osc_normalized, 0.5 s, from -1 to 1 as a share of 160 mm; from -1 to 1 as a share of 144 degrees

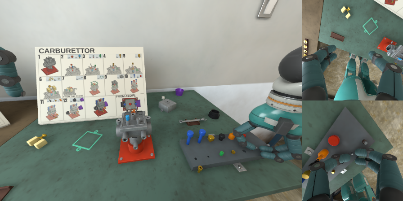R 333 -335 18, -5 -3 -100, -69 -72 6, 9, tips 0 -14 129, 12 13 131, -12 13 131. L 370 235 219, 1 0 -100, 34 -94 0, 80, tips 0 49 146, 12 -48 146, -12 -48 146. Base. Head -9 29. Camera 198 -14 282, 87 -13 -48, -15 -99 0

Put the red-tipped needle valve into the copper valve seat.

[0.000, 0.000, 0.000, 0.000, 0.000, 0.000, 1.00, 0.000, 0.038, -0.001, 0.000, -0.056, 0.000, 0.000, -0.043, 0.000, 0.000, 0.000, 0.000, 0.000, 0.000, 0.000, -0.28, 0.000, 0.000, 0.000, 0.000, 0.000, 0.000, 0.000, 0.000, 0.000, 0.000, 0.000, 0.000, 0.000, 0.000]
